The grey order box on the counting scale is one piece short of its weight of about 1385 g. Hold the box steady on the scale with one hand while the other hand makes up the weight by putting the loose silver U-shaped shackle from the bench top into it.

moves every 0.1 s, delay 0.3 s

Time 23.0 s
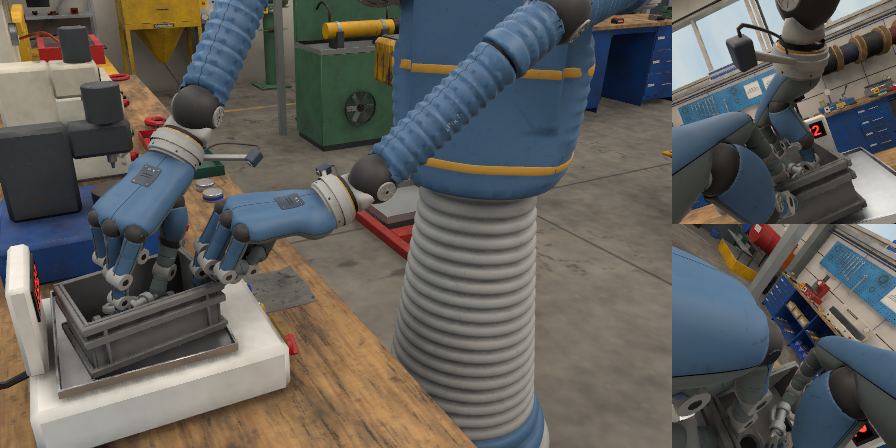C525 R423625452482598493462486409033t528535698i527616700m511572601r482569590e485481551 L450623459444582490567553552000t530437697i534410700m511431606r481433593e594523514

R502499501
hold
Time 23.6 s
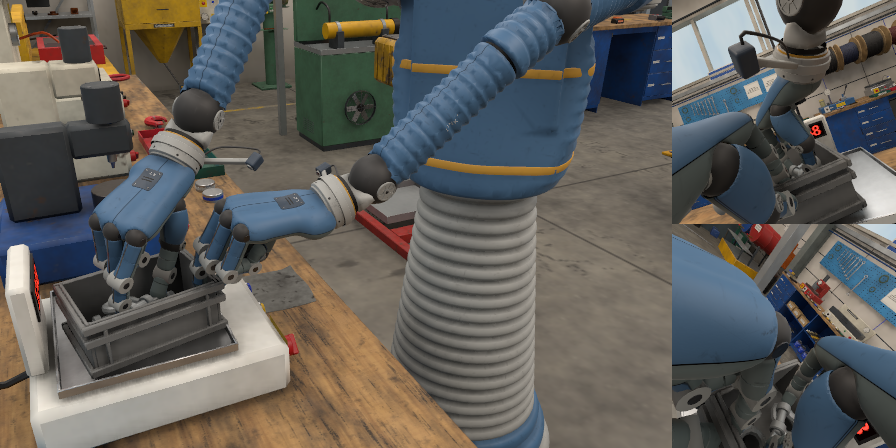C525 R423626452482598493462486409032t528536698i527616700m511572601r482569590e485482551 L450623459444582489567553552000t530437697i534410700m511429602r481431590e594523514

Rt500497500i500503499 Lt501472489m500499499
Rt500493500i500505500m500499507r500498506
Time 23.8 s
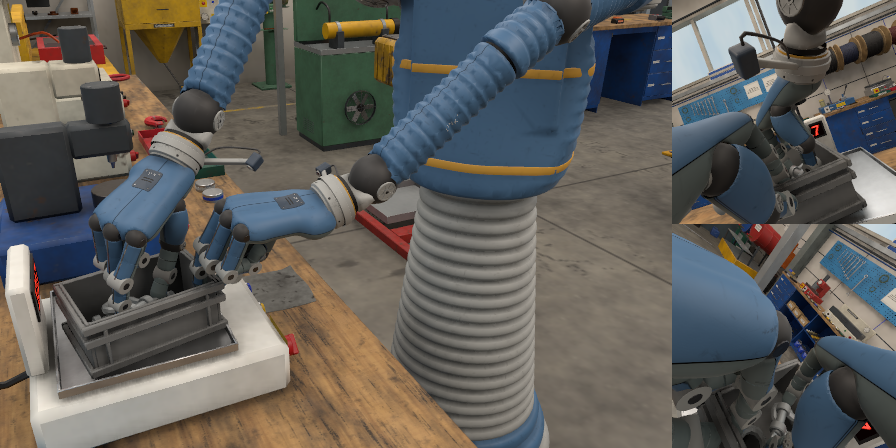C525 R423626452482598493462486409034t528534698i527618701m511572601r482569590e485482551 L450623459444582490567553552000t530437697i534410700m511429602r481431590e594523514

R502495501t499494500m500499509r500496510
R502490501t499497500i500501500m500500509r500496510
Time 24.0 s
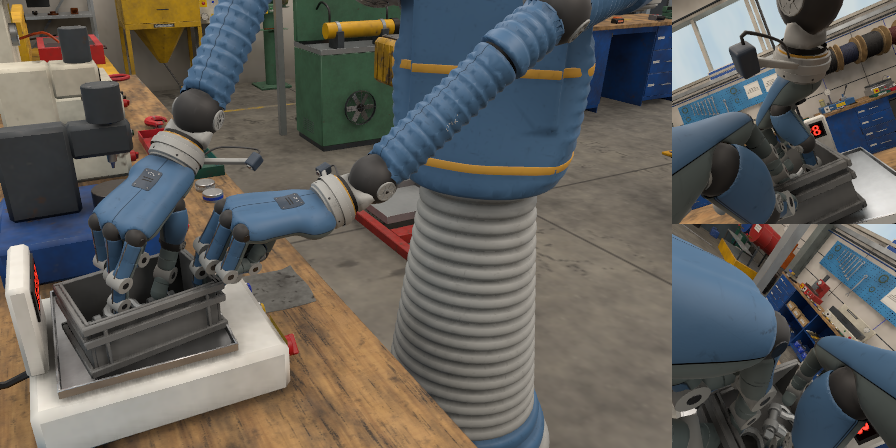C525 R422626452482598492461486409036t528533698i527618700m511572601r482569590e485482551 L450623459444582489567553552000t530437697i534410700m511429602r481431590e594523514

R502480501m500500509r500499508
R502468501m500499508r500500506
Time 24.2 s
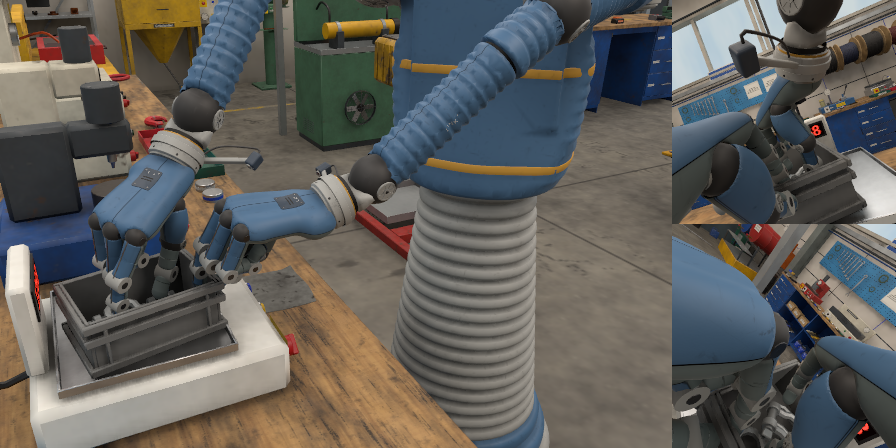C525 R423626452482598492461486409041t528529698i527622700m511571605r482567594e485482551 L450623459444582489567553552000t530437697i534410700m511428601r481431590e594523514

R502458500m500499507
R502452500r500500502
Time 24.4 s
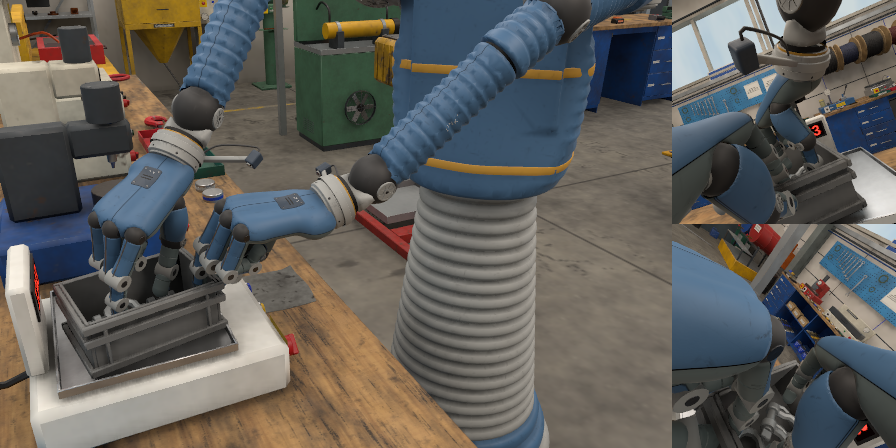C525 R423624452482598492461486409043t527527698i527622700m511571611r482564601e485481551 L450623459444582490567553552000t530437697i534410700m511428601r481431590e594523514

R503457501r500500501
R502466501 Lt502472489
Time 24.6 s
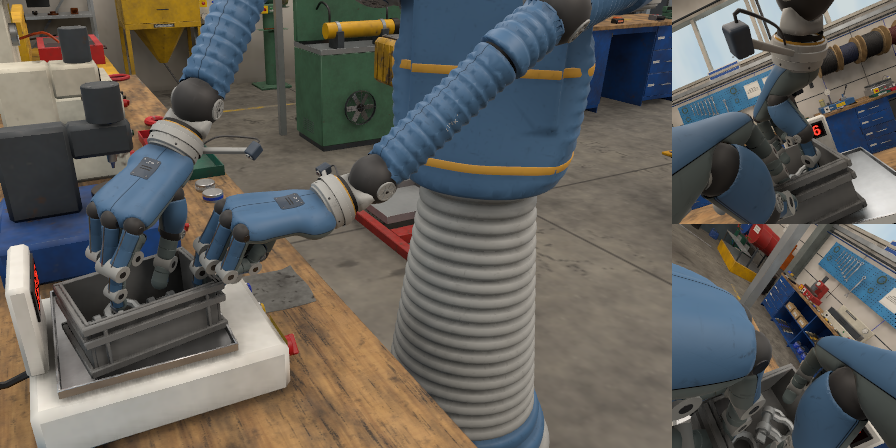C525 R422619452482598492461485409043t527527698i527622700m511570617r482565605e485478552 L450623459444582490567553552000t530437697i534410700m511428601r481431590e594523514

R502478501
hold
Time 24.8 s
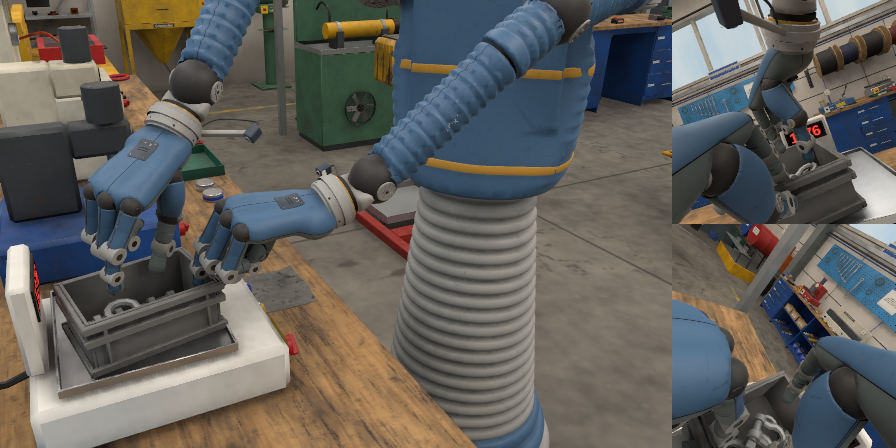C525 R422612452482598492461485409043t527527698i527622700m511570619r482565606e486473554 L450623459444582490567553552000t530437697i534410700m511428601r481431590e594523514

R502494501
hold
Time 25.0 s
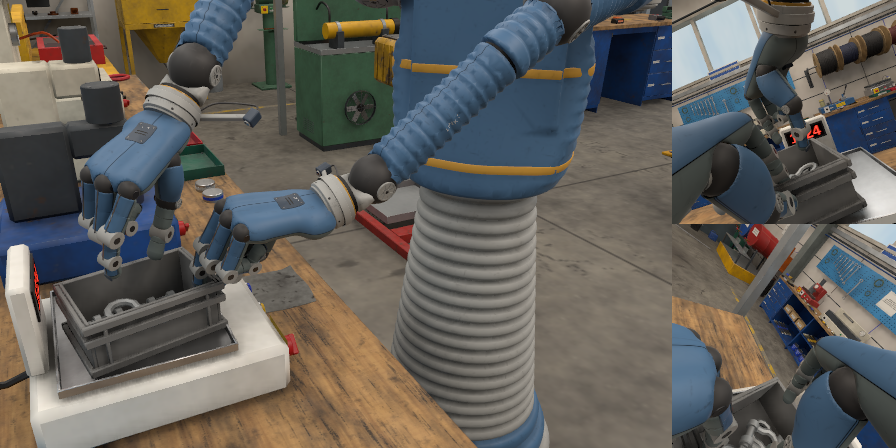C525 R423607452482598492462485409043t527527698i527622700m511570619r482565606e486468556 L450623459444582490567553552000t530437697i534410700m511428601r481431590e594523514

hold
hold
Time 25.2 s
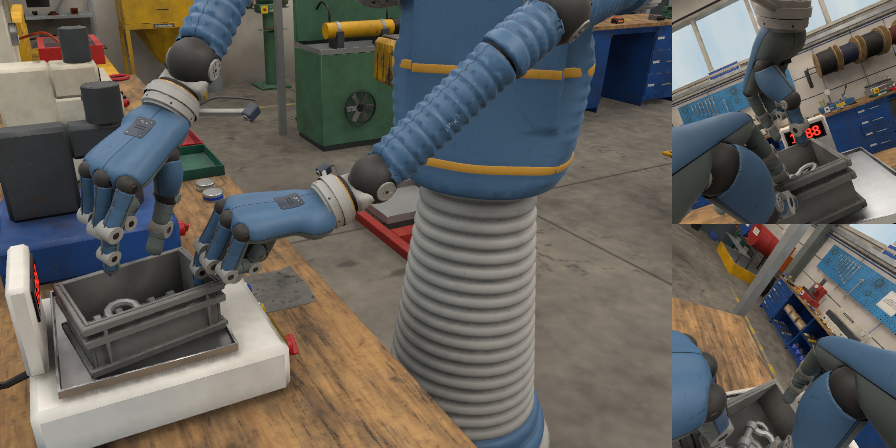C525 R423605452482598492462486409043t527527698i527622700m511570619r482565606e486467557 L450623459444582489567553552000t530437697i534410700m511428601r481431590e594523514

hold
hold
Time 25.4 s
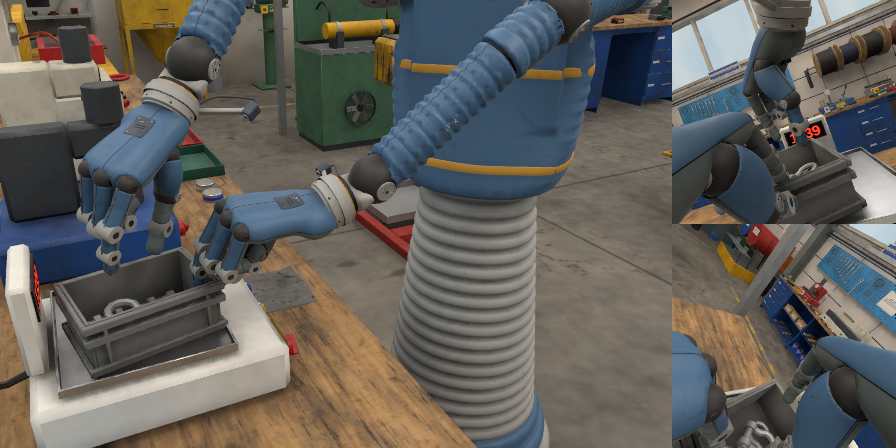C525 R423605452482598493462486409043t527527698i527622700m511570619r482565606e486466557 L450623459444582489567553552000t530437697i534410700m511428601r481431590e594523514

R501498501
hold
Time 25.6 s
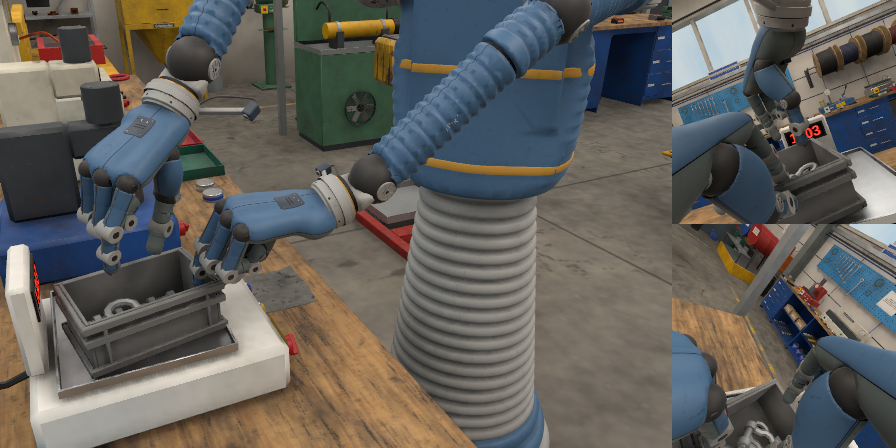C525 R423605452482598492462486409043t527527698i527622700m511570619r482565606e486466557 L450623459444582489567553552000t530437697i534410700m511428601r481431590e594523514

hold
Lt503471489
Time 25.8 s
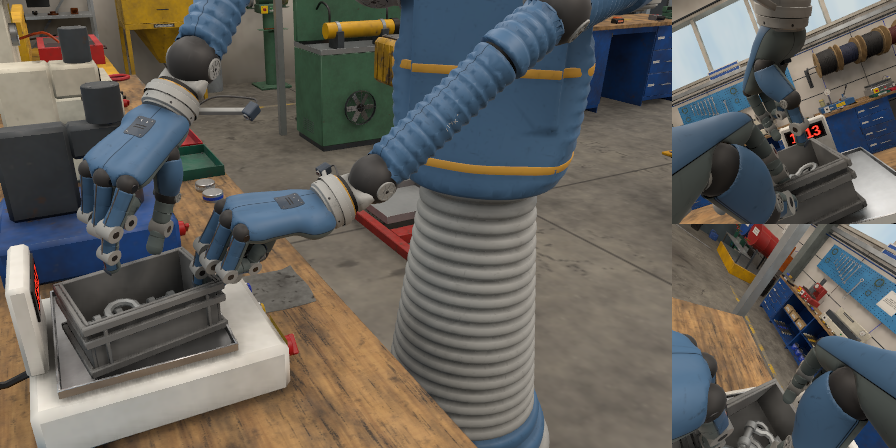C525 R423605452482598492462486409043t527527698i527622700m511570619r482565606e486466557 L450623459444582489567553552000t530437697i534410700m511428601r481431590e594523514

hold
hold
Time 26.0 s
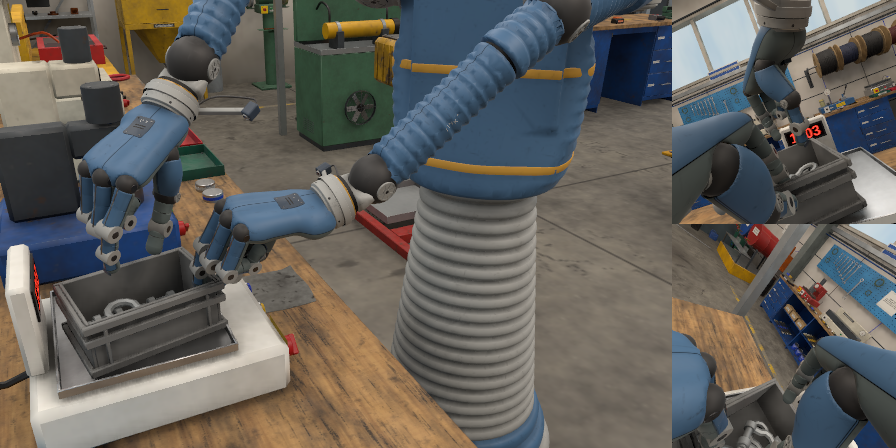C525 R422605452482598493462486409043t527527698i527622700m511570619r482565606e486466557 L450623459444582489567553552000t530437697i534410700m511428601r481431590e594523514

R502496502t500494500i500507500 Lt501485495i500515495
R502492502t500485500i500515500 Lt499500500i500501500
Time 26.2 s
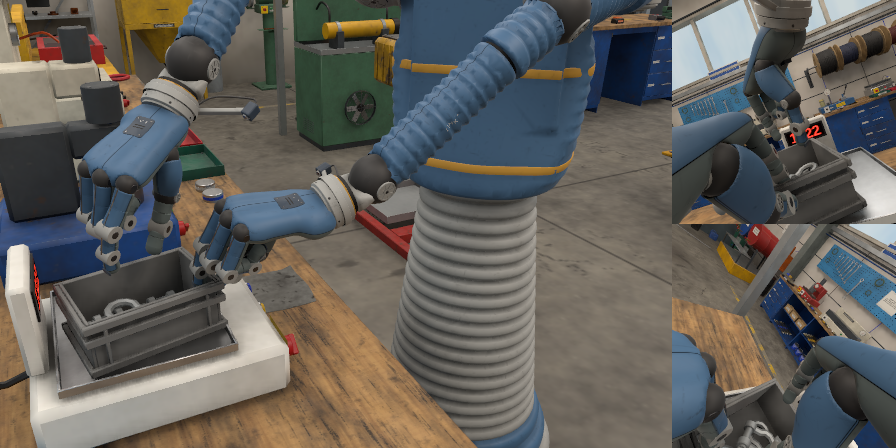C525 R422605452482598493462486409043t527527698i527622700m511570619r482565606e485466557 L450623459444582489567553552000t530437697i534410700m511428601r481431590e594523514

R502486505t500483500i500516500 Lt500501500i500499500
R501481509 Lt500502500i500498500
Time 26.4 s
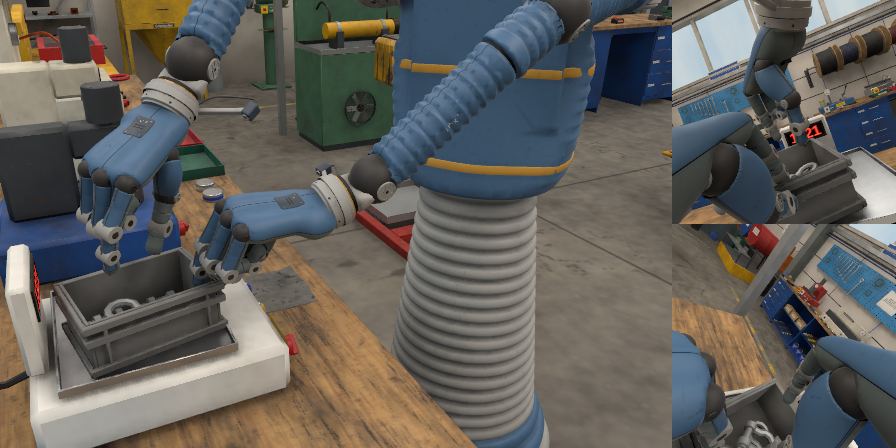C525 R422605452482598492462486409043t527527698i527622700m511570619r482565606e485466557 L450623459444582489567553552000t530437697i534410700m511428601r481431590e594523514

R501476517499499500500 Lt500503499i500497499
R501473525497499500500 L501496504t500510500i499492500m500501505r500502504
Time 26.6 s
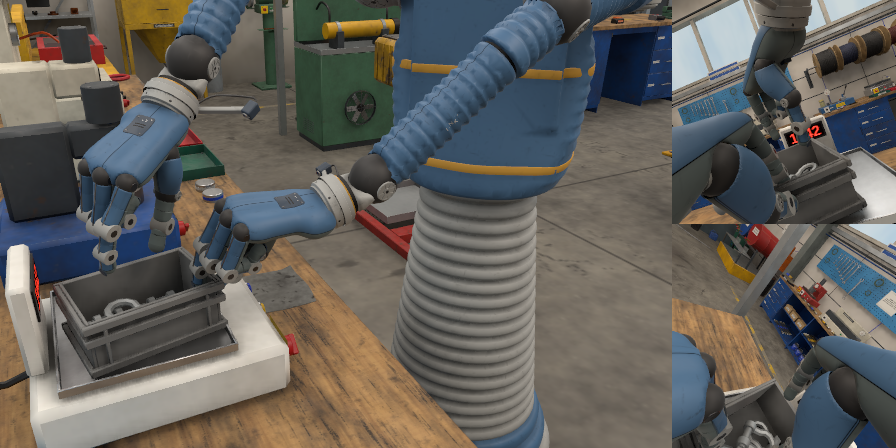C525 R422604453482598492462486409058t527517698i527633700m511570619r482565606e485466558 L450623459444582489567553552000t530439698i534408700m511428601r481431590e594523514

R501472534493498500500i500501500 L501491504t498521500i496483499m500501509r500503509
R502473541491498500500 L502484503t497525501i494478500m500500509r500504510
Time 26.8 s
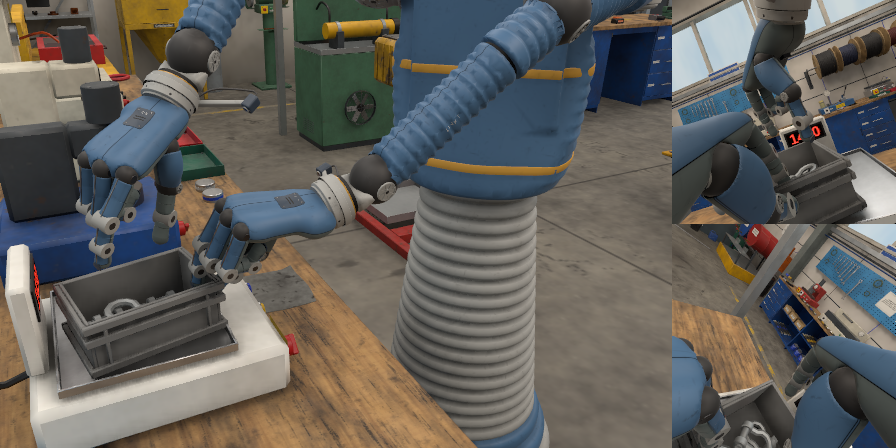C525 R422601454482598492462485409068t527510698i527639700m511570619r482565606e486464559 L450623459443582489567554551000t529440698i534407700m511428601r481431590e594523514

R502475547490498500500 L502471502t498517501i495485500m500500510r500501509
R502477548490498499500 L503460502m500501508r500501507
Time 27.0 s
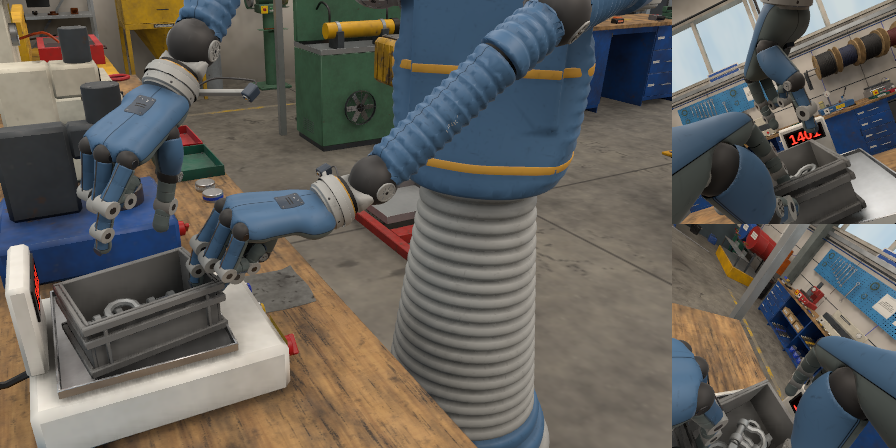C525 R422597458481598490462483409069t527509698i527640700m511570619r482565606e485459562 L449623460443581489567554551005t529446697i533401700m511429604r481433592e594523514

R503480546490498499500 L508449505t500502500i499499500m500501507r500500505
R502482542491497498500e467490535 L517445508i499500500m500500503r500500503
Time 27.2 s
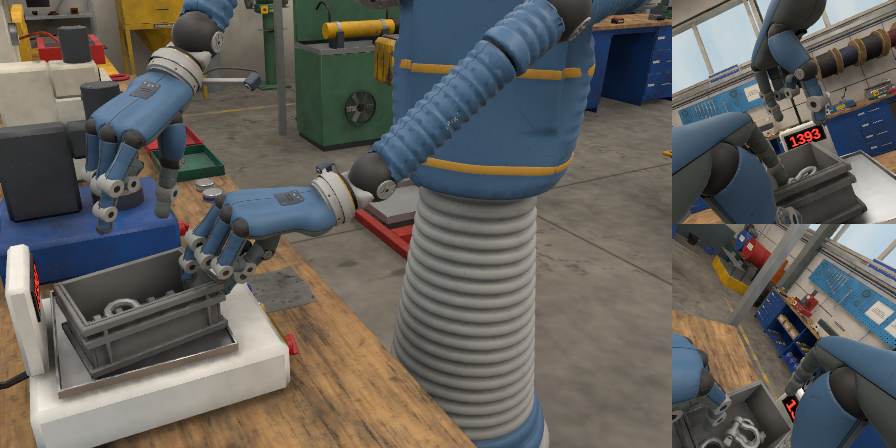C525 R421592464480597483463477410070t527509698i527640700m511570619r482565606e483453567 L449620460443581489567554551030t527463698i529386700m511429610r481435600e594522514

R502486535493498498500e471495529 L530449512m500500502
R502488528495498499500e474498524 L542457517
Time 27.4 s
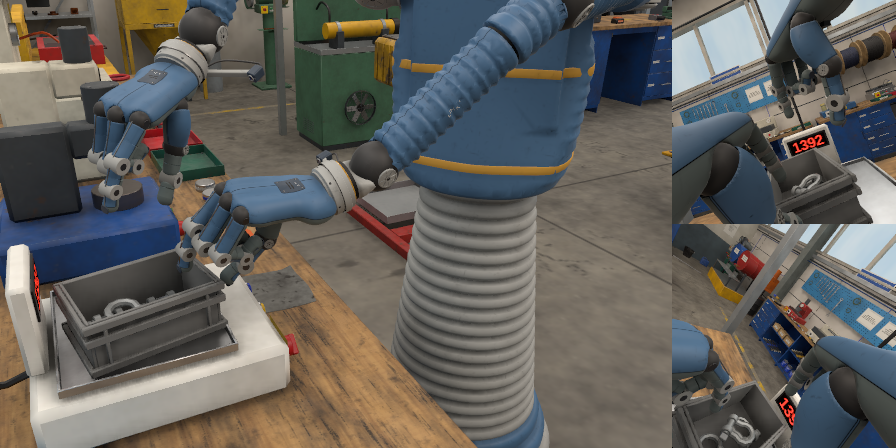C525 R422589472480595476464471411070t527509698i527640700m511570619r482565606e480448573 L450614459442581488566555551035t527467698i527383700m511430616r481436604e595517514

R503491520497499499500e478501517 L550464520
R503493513498499499500e484503510 L553469521
